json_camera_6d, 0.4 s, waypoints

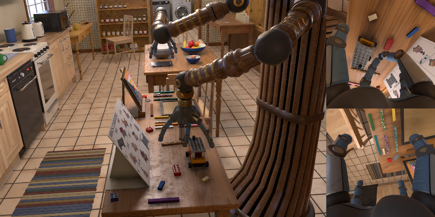R 4 -397 2262, 4 92 39, -83 25 -50, 195, tips 0 -110 179, 109 0 179, 0 109 179, -109 0 179. L 100 148 1388, 4 92 39, -31 39 -87, 10, tips 0 14 179, 116 0 177, 0 -16 178, -116 0 177. Base. Camera 1598, -4 -92 -39
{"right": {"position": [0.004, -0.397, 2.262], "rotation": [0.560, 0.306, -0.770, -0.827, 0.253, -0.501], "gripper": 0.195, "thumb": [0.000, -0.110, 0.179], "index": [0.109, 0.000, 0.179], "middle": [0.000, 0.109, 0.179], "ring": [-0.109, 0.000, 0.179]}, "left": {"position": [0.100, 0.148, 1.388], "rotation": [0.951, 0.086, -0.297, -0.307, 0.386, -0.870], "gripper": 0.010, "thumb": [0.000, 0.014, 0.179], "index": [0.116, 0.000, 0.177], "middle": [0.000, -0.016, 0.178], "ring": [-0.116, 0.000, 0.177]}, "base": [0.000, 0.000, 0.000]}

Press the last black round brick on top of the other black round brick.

{"right": {"position": [0.004, -0.396, 2.262], "rotation": [0.560, 0.306, -0.770, -0.827, 0.253, -0.501], "gripper": 0.195, "thumb": [0.000, -0.110, 0.179], "index": [0.109, 0.000, 0.179], "middle": [0.000, 0.109, 0.179], "ring": [-0.109, 0.000, 0.179]}, "left": {"position": [0.133, 0.109, 1.466], "rotation": [0.993, -0.002, -0.116, -0.106, 0.396, -0.912], "gripper": 0.000, "thumb": [0.000, 0.004, 0.173], "index": [0.116, 0.000, 0.177], "middle": [0.000, -0.002, 0.171], "ring": [-0.117, 0.000, 0.177]}, "base": [0.000, 0.000, 0.000]}
